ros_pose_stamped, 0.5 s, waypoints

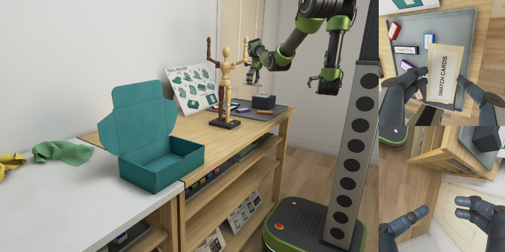R 213 -469 98, 59 14 -79, 73 32 60, 42, tips 0 -30 129, 12 29 131, -12 29 130. L 530 -227 151, 4 27 -96, -8 -96 -28, 53, tips 0 36 145, 12 -33 147, -12 -34 146. Base. Camera -180 1364 436, 58 -75 -32, -79 -61 -1
right_pose: {position: {x: 0.2133, y: -0.4690, z: 0.0982}, orientation: {x: 0.533, y: 0.783, z: 0.239, w: 0.216}}
right_gripper: {position: 0.0422}
right_thumb: {thumb_x: 0.0000, thumb_y: -0.0301, thumb_z: 0.1292}
right_index: {index_x: 0.0115, index_y: 0.0293, index_z: 0.1306}
right_middle: {middle_x: -0.0115, middle_y: 0.0291, middle_z: 0.1304}
left_pose: {position: {x: 0.5304, y: -0.2269, z: 0.1512}, orientation: {x: -0.989, y: 0.044, z: -0.014, w: 0.139}}
left_gripper: {position: 0.0525}
left_thumb: {thumb_x: 0.0000, thumb_y: 0.0362, thumb_z: 0.1451}
left_index: {index_x: 0.0115, index_y: -0.0332, index_z: 0.1467}
left_middle: {middle_x: -0.0115, middle_y: -0.0335, middle_z: 0.1462}
base: {forward: 0.0000, left: 0.0000, turn_left: 0.000}

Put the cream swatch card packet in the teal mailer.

right_pose: {position: {x: 0.2126, y: -0.4691, z: 0.0983}, orientation: {x: 0.533, y: 0.782, z: 0.240, w: 0.216}}
right_gripper: {position: 0.0415}
right_thumb: {thumb_x: 0.0000, thumb_y: -0.0301, thumb_z: 0.1291}
right_index: {index_x: 0.0115, index_y: 0.0301, index_z: 0.1308}
right_middle: {middle_x: -0.0115, middle_y: 0.0290, middle_z: 0.1304}
left_pose: {position: {x: 0.3871, y: -0.2601, z: 0.2285}, orientation: {x: -0.963, y: 0.177, z: -0.144, w: 0.141}}
left_gripper: {position: 0.0379}
left_thumb: {thumb_x: 0.0000, thumb_y: 0.0192, thumb_z: 0.1418}
left_index: {index_x: 0.0115, index_y: -0.0194, index_z: 0.1438}
left_middle: {middle_x: -0.0115, middle_y: -0.0214, middle_z: 0.1438}
base: {forward: 0.0000, left: -0.0001, turn_left: 0.000}
